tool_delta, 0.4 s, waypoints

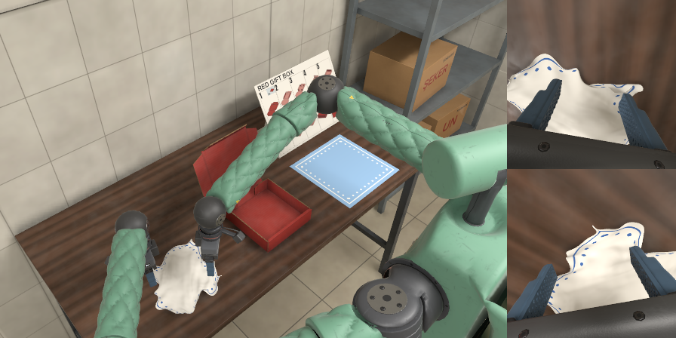R -128 1143 845, -3 100 -1, -3 -1 -100, 85. L -311 1138 795, 4 100 1, -45 1 89, 67. Base. Camera 1214, 0 68 74, 100 0 0

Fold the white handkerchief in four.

R500518526501502486497 L476510525499504500491 B500500500
